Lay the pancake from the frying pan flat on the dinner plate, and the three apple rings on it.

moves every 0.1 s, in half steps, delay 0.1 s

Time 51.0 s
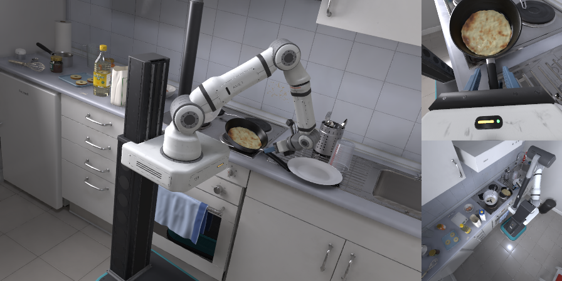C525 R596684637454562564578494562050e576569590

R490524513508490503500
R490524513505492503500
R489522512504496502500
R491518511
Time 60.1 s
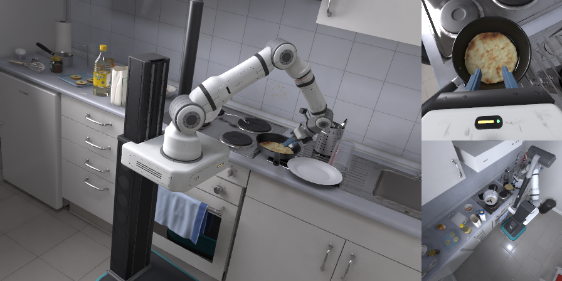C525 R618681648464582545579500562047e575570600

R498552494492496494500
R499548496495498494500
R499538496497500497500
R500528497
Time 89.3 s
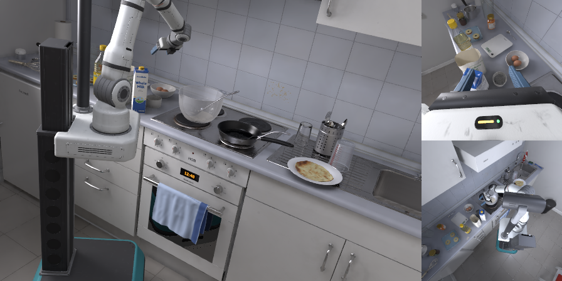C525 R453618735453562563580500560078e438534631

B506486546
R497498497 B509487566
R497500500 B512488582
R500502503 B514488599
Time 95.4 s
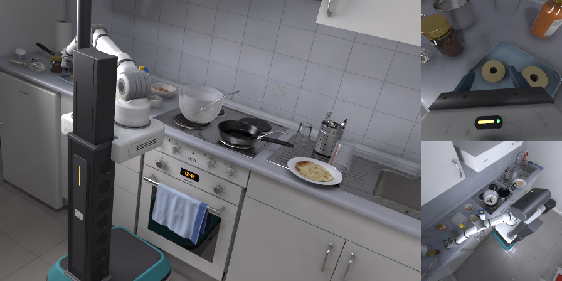C525 R323686815489564576599499515078e381604707

R499528511
R500514500
hold
hold
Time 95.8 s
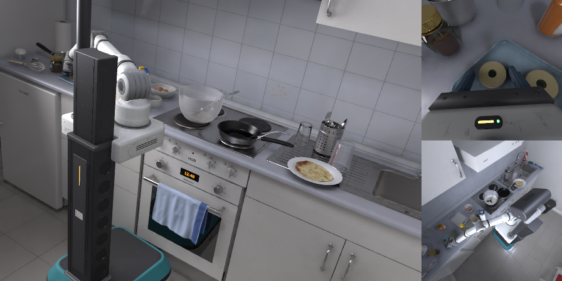C525 R323692819486565575598500518078e381610709

R500500500500500500495
hold
hold
R500500500500500500495
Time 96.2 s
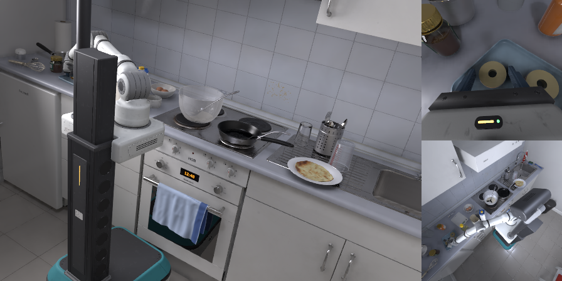C525 R323692819486565575598500518073e381611709

hold
R500500500500500500495
hold
R500500500500500500495
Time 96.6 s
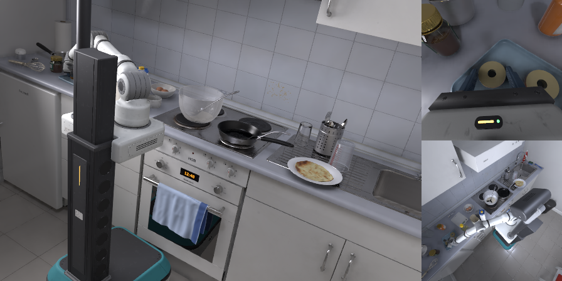C525 R323692819486565575598500518064e381611709

hold
R500500500500500500495
hold
R500500500500500500505
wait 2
R502470499
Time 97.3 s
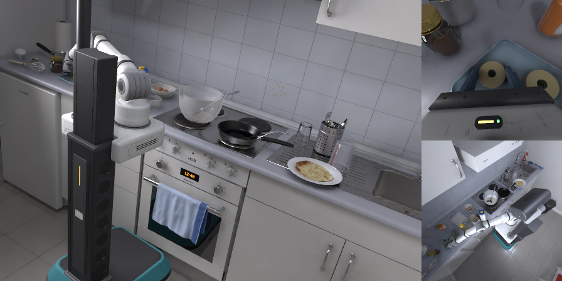C525 R323692819486565575598500518062e381611709

R506438500502502499500
R521410500500506494500
R538404499498510491500
R551402495498512489500
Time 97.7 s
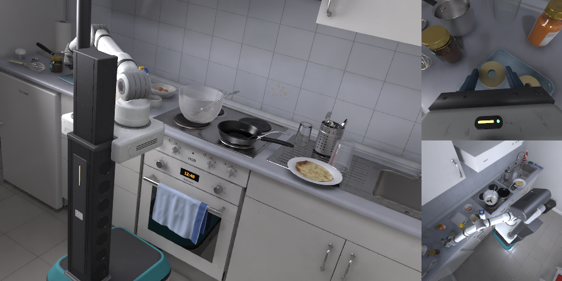C525 R327675819491565576599497514062e384598707

R563406491497514487500
R571410487495514488500
R576414485494514490500
R581420481492514491500
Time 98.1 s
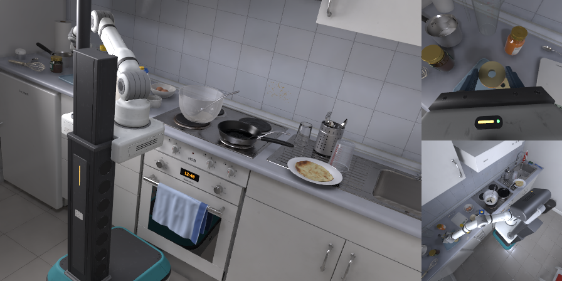C525 R340658817503567574599490506062e388586704

R583424477492514491500
R586430474492514491500
R590434470492514494500
R593438468493512495500
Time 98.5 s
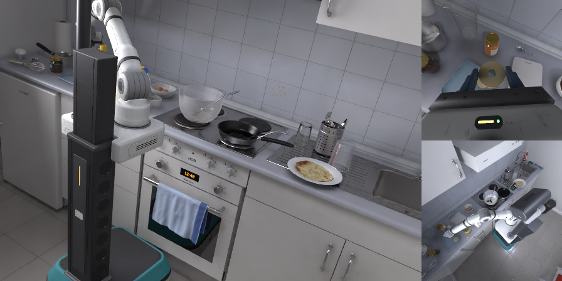C525 R360640810515571569599483496062e399567696

R595444466493512495500
R595450463493512498500
R598456461494510500500
R600460457494510500500
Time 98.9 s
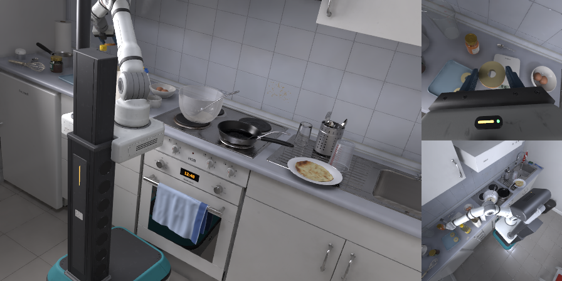C525 R381629803521573565598482489062e410554688

R599466455496510501500
R599472455497510503500
R600478454497510503500
R599482450497510505500
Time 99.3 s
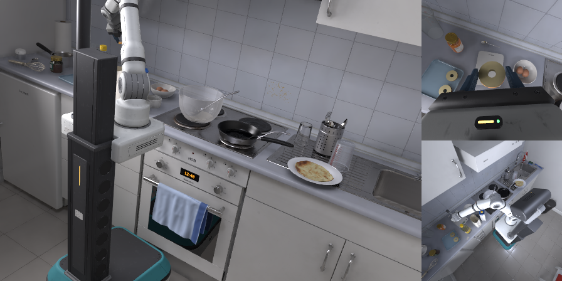C525 R403623793524575561597483483062e422544677

R598486448500510506500
R598492445500510506500
R598496445500510506500
R597500444501510504500
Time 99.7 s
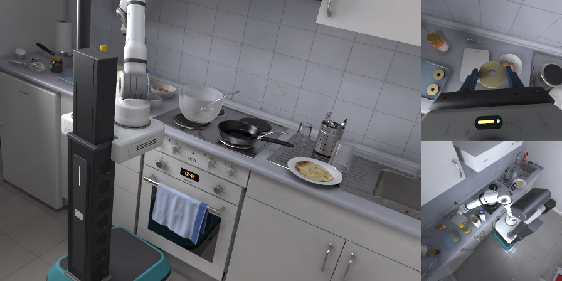C525 R422621783525576560596487477062e429538668

R595502442501510504500
R593506439501512504500
R593510439501512504500
R591512438503510503500
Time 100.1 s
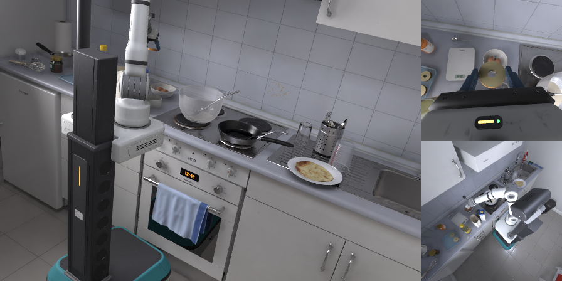C525 R442622770526577559595491469062e437534656

R590514436503510503500
R589516435503512503500
R587516433503512503500
R587518433503512503500
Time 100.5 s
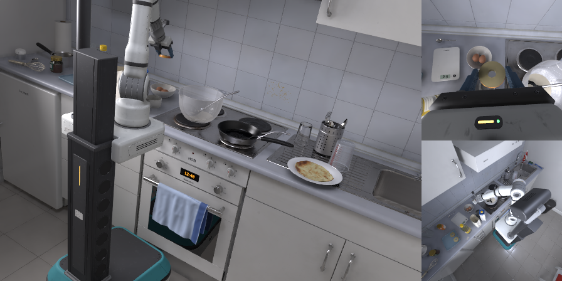C525 R462626756529576558592495462062e441531645

R588518430501512502500
R588520430501512502500
R585520430502514499500
R585520430502514499500
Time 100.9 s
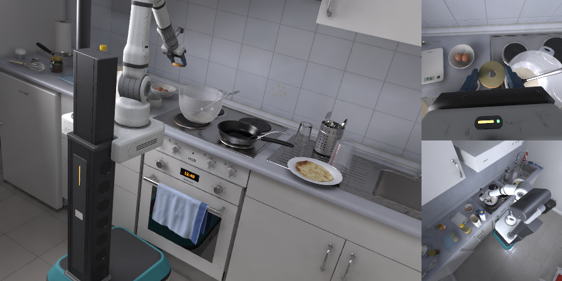C525 R481630741532575557589497454062e442531636

R585520427500514497500
R585518427499514498500
R585516427497512497500
R585516427497512497500
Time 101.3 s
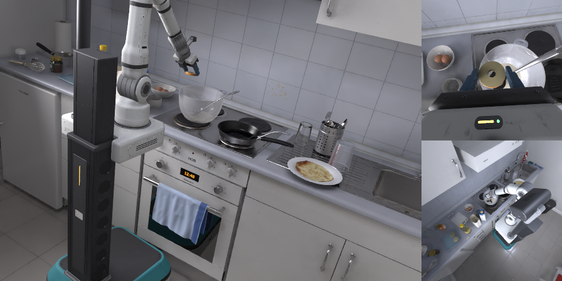C525 R500635725538575554584497445062e442530633

R585516424497514497500
R584516423497514497500
R581514420496512495500
R580512418496512495500
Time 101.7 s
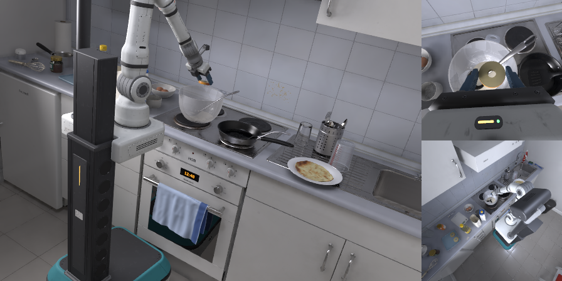C525 R520639707545575549578494437062e444530634

R580512418495514497500
R579512417496514498500
R579512417497512497500
R576514414497512497500
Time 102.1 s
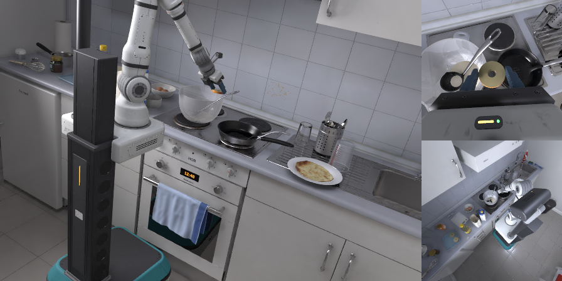C525 R535642691550575543572492431062e448531635

R575512412495512497500
R572512412495512497500
R572514412496510498500
R571514410497510500500
